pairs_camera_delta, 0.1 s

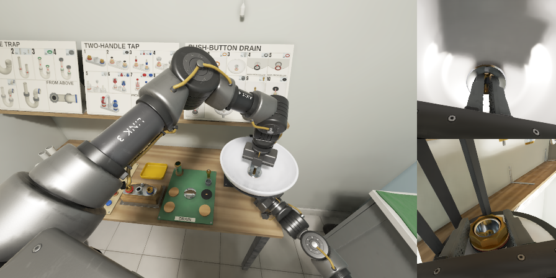R 181 171 658, -58 -63 52, -81 37 -45, 54. L 184 128 618, 1 77 64, 91 27 -33, 10. Base. Head 21 40. Camera 1468, 0 -77 -64

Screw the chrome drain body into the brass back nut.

R: position x=+1 y=+0 z=-1 rotation rx=+0.0 ry=-6.6 rz=-5.4 grip=-10 | L: position x=-1 y=+0 z=+0 rotation rx=+0.0 ry=+22.0 rz=+18.9 grip=+7 | head pan=-0.1 tilt=+0.0
